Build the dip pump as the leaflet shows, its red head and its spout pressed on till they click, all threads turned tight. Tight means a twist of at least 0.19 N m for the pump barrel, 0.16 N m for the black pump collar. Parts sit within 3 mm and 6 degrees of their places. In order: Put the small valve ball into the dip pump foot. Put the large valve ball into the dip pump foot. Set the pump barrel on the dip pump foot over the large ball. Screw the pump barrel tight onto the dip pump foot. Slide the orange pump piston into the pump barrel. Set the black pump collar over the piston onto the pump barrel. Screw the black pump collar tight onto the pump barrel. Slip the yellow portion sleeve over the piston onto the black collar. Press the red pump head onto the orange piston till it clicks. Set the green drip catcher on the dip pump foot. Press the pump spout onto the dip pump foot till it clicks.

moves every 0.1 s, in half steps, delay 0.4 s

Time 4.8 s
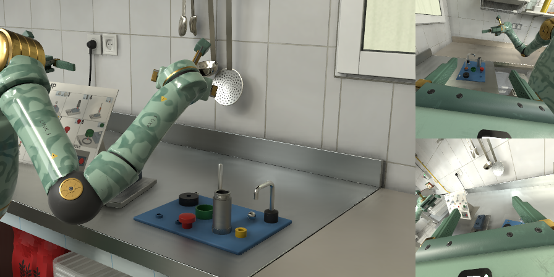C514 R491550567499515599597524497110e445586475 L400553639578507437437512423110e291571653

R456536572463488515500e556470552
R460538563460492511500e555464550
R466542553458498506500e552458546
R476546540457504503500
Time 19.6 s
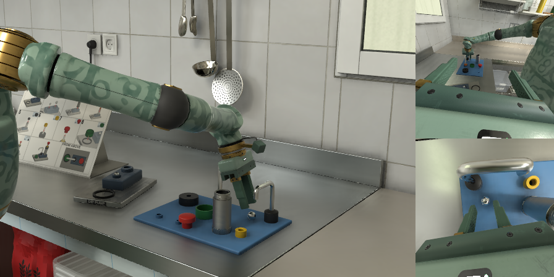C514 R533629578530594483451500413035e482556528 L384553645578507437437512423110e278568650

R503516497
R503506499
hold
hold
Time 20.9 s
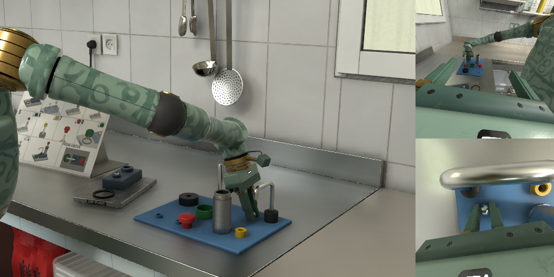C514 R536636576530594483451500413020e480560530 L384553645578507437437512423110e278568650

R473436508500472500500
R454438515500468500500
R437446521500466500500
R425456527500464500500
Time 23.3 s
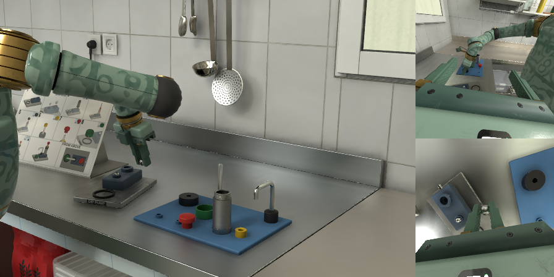C514 R461615627522594525576499435020e478554546 L384553645578507437437512423110e278568650

R472514540503488499500
R483512525
R490506513500500500500
R496502505
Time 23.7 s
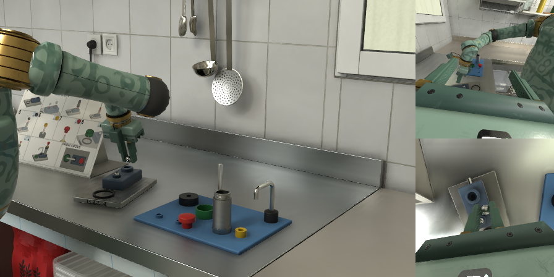C514 R451618642515594530590500455020e470556558 L384553645578507437437512423110e278568650

hold
hold
hold
R504500506
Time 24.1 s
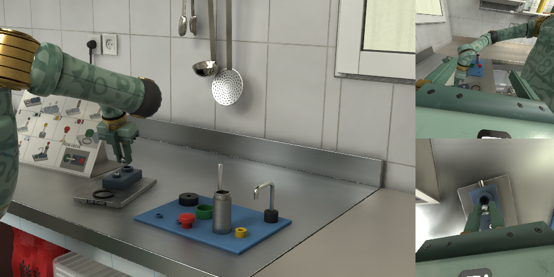C514 R447620647515594531591499459020e466558564 L384553645578507437437512423110e278568650

R507502514
R506506516
R506510511
R504512506
R501510503
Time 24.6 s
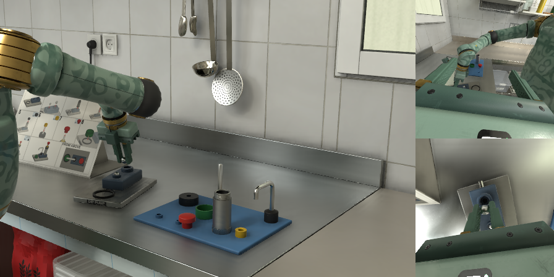C514 R448620647515594531591499458020e465558564 L384553645578507437437512423110e278568650

hold
hold
hold
R501500498502498501540
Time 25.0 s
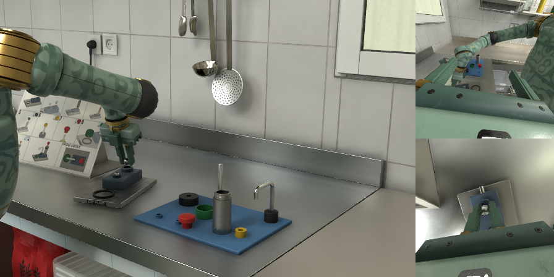C514 R449622650515594531591499458020e463559566 L384553645578507437437512423110e278568650

R501500498502498501540
R499500497500500500534
R498498499
R499492497
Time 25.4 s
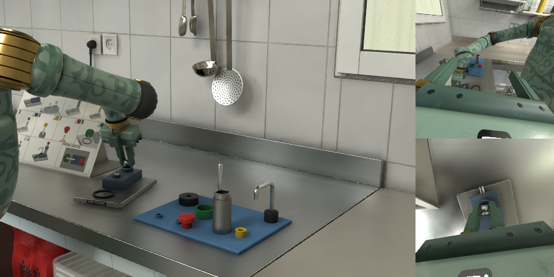C514 R449623650515594531591500459020e463559566 L384553645578507437437512423110e278568650

R499484493
R508474477497502501500
R523466456495506502500
R538466436492508503500
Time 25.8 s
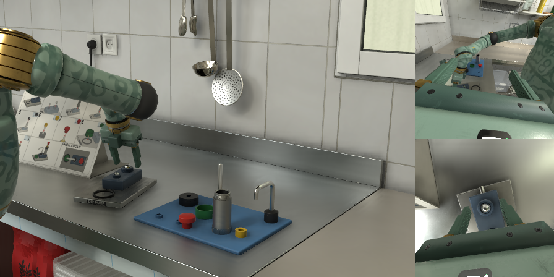C514 R449623650514594531591500459062e463559566 L384553645578507437437512423110e278568650

R552474424492508503500
R559480419491508505500
R561484418491508505500
R561484419491508505500
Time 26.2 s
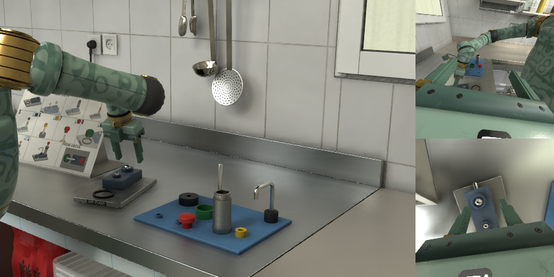C514 R452617644514595529590500456062e468556562 L384553645578507437437512423110e278568650

R560486421491508505500
R560486421491508505500
R561486419491510505500
R561484419491510505500
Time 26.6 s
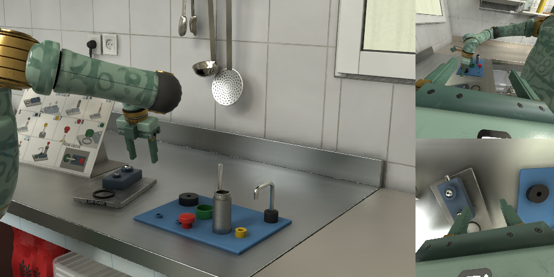C514 R464613626513597523587500451062e478552548 L384553645578507437437512423110e278568650

R561484419491508505500
R561486419491508505500
R561486419491508505500
R561484419491508505500
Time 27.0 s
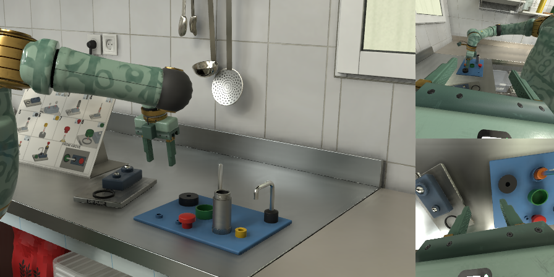C514 R477610609510598516584500445062e483548532 L384553645578507437437512423110e278568650

R561484419491508505500
R560486421491510505500
R557488422491510505500
R556494426493508506500
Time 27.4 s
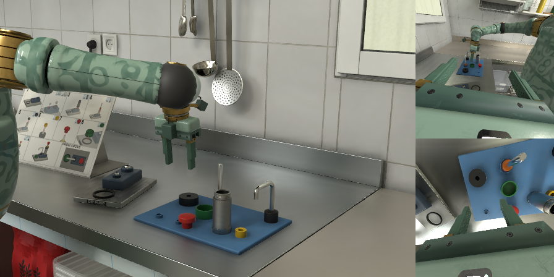C514 R491607591507599510580500440062e485543516 L384553645578507437437512423110e278568650

R556502426493508506500
R550512434493506506500
R537520449497504503500
R522524468497502501500
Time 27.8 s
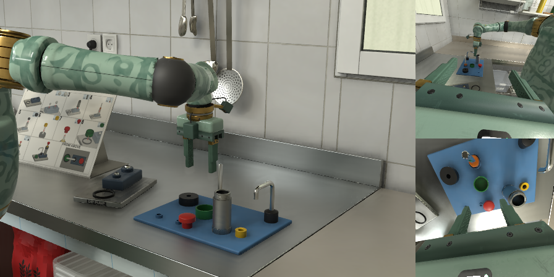C514 R504604574504600504576500435062e485540504 L384553645578507437437512423110e278568650

R513520484
R505514493
R502506496500502500500
hold
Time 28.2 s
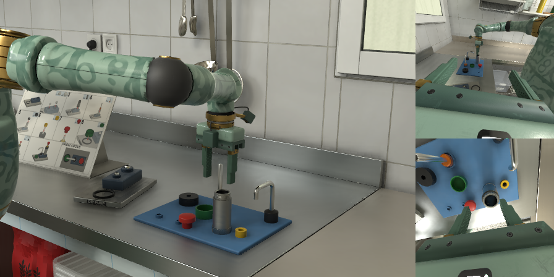C514 R513607561500600501573500432062e483539497 L384553645578507437437512423110e278568650

hold
hold
R500514500
R501532498
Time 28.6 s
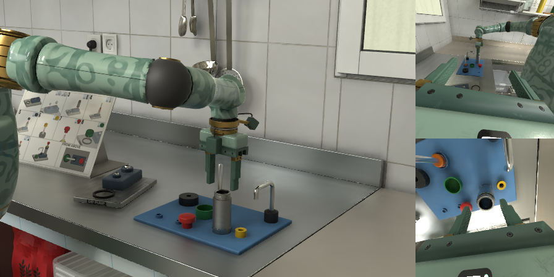C514 R514610559500600500573500431062e483540496 L384553645578507437437512423110e278568650

R499550497
R499558497
R498548499
R498530499
R500514500
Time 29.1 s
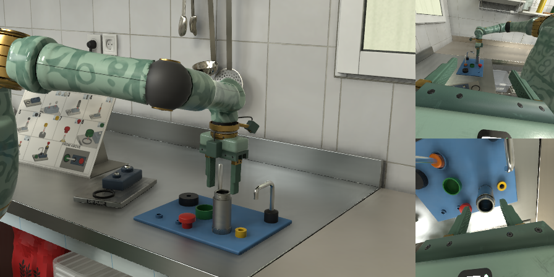C514 R514613559500600500573500431062e483541497 L384553645578507437437512423110e278568650

hold
hold
R498498499
R498498499500500500476
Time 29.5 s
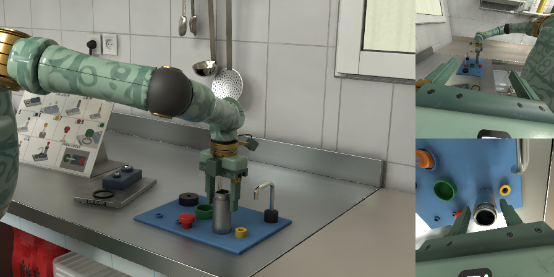C514 R514623559500600500573500431062e483544499 L384553645578507437437512423110e278568650

hold
hold
hold
R500498500
R499486502502496501494
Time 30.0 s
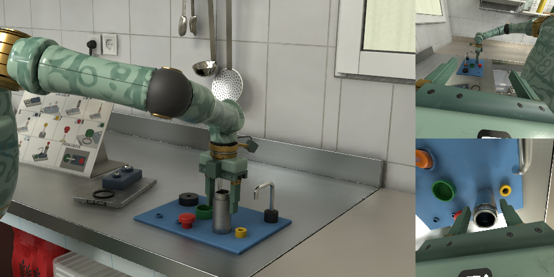C514 R514624559500600500573500431054e483544499 L384553645578507437437512423110e278568650

R496470505502490501500
R485452520500476500500
R471444538498464499500
R452450562500452500500e510482533
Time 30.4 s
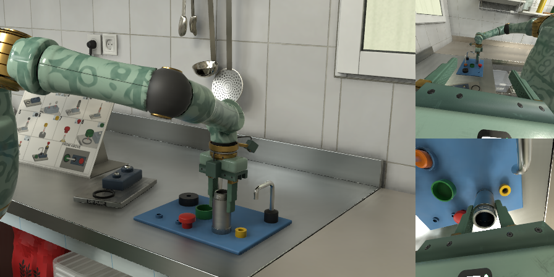C514 R514623559500600500573500432043e483544499 L384553645578507437437512423110e278568650

R439462582500444500500e511490550
R434472587501442498500e510498563
R434482587502444501500
R435486585502444501500
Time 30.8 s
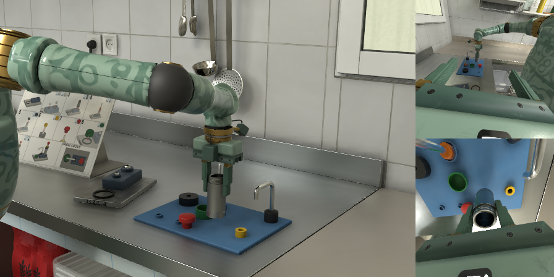C514 R510614565500600500586500448043e484542500 L384553645578507437437512423110e278568650

R435488585500444500500
R434488587500444500500
R434488587502444501500
R433488585502444501500
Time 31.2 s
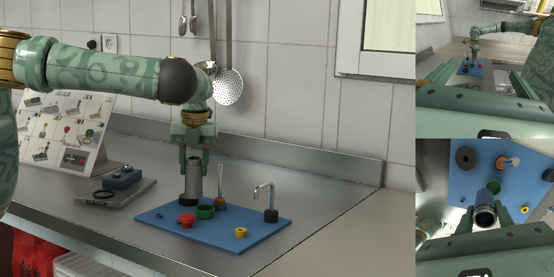C514 R496609584500600500599500489043e486541513 L384553645578507437437512423110e278567650

R433488585500444500500
R435488585500444500500
R435490585502446501500
R434488587502446501500
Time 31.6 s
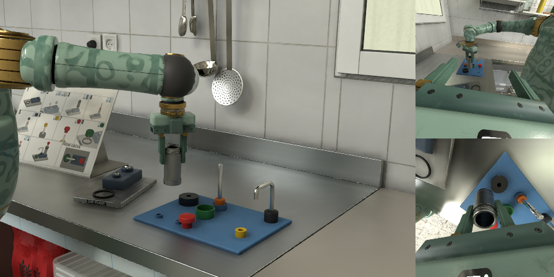C514 R482607604500600500595500532043e485541531 L384553645578507437437512423110e278567650

R434488587502444501500
R435492585502444501500
R436498583503446499500
R445504572503458499500
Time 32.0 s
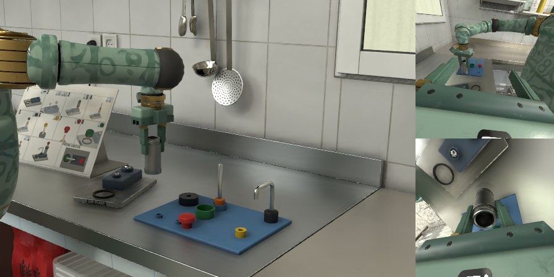C514 R468606623500600499574500568043e479539550 L384553645578507437437512423110e278567650

R457508555502472501500
R472510534500486500500
R486508518
R495504507
